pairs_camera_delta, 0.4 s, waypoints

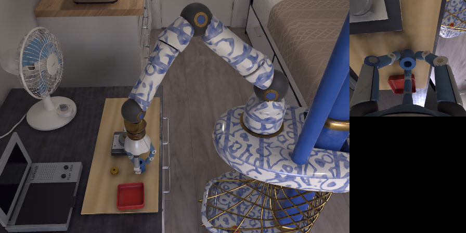R -124 167 1092, 0 73 68, 84 37 -40, 38, tips 0 -27 147, 23 14 147, -24 14 147. Base. Camera 911, -1 -73 -69

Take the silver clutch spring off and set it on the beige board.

position x=+0 y=-4 z=-4 grip=+3 thumb thumb_x=+0 thumb_y=-2 thumb_z=+0 index index_x=+2 index_y=+1 index_z=-1 middle middle_x=-1 middle_y=+0 middle_z=+0 | base forward=+0 left=+0 turn_left=+0.0
